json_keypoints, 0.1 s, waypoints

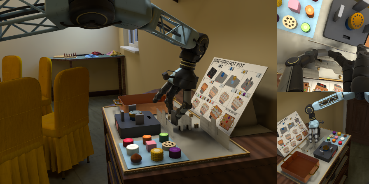R 816 -121 99, -23 14 -96, 0 99 14, 28, tips 0 -27 175, 30 112 168, 0 25 177, -30 111 167. Camera 254 -1009 424, 40 89 -23, 90 -42 -4
{"arm": {"points": [844.1, -137.8, 214.3, 816.4, -145.0, 95.3, 816.2, -97.2, 102.3], "thumb": [0.0, -27.1, 175.3], "index": [30.3, 111.5, 167.7], "middle": [0.0, 24.5, 177.1], "ring": [-30.3, 110.9, 167.5]}}

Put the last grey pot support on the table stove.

{"arm": {"points": [842.9, -136.4, 245.1, 815.1, -136.4, 127.1, 815.2, -102.3, 132.1], "thumb": [0.0, -12.5, 170.4], "index": [30.3, 105.5, 171.1], "middle": [0.0, 5.1, 169.7], "ring": [-30.3, 102.9, 172.5]}}
